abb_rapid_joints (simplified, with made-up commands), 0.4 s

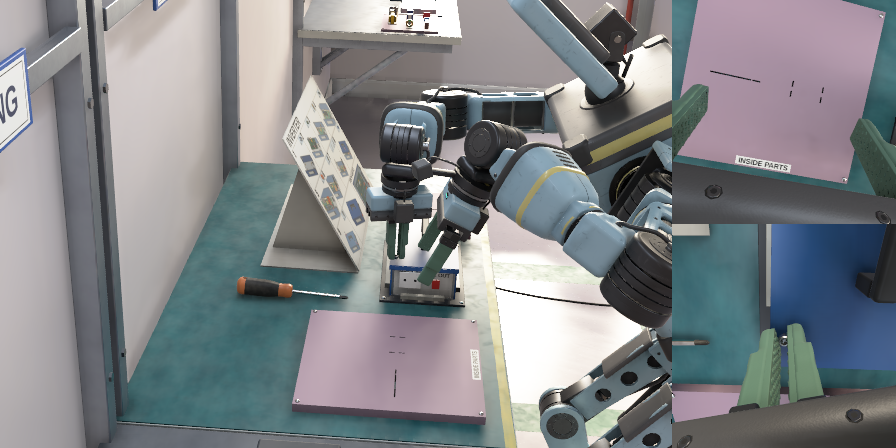R joints 119 -2 -82 79 -94 98 155, 484 87 69, 0 -1 -100, -96 -27 0, 8. L joints 146 79 -90 132 -90 90 53, 436 346 186, 43 0 -90, 0 -100 0, 110. Torso joints 351. Base. Camera 482 1750 877, 6 -91 -41, -100 -8 3
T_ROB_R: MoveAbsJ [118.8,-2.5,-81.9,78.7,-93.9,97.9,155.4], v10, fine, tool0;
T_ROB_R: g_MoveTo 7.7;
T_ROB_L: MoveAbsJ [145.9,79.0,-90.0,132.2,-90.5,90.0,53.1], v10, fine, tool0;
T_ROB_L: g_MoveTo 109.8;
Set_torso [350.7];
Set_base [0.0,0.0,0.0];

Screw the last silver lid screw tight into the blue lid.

T_ROB_R: MoveAbsJ [118.8,-2.3,-81.9,79.2,-94.0,98.0,157.0], v10, fine, tool0;
T_ROB_R: g_MoveTo 17.7;
T_ROB_L: MoveAbsJ [145.9,79.0,-90.0,132.3,-90.5,90.0,53.1], v10, fine, tool0;
Set_base [-0.1,0.0,0.0];
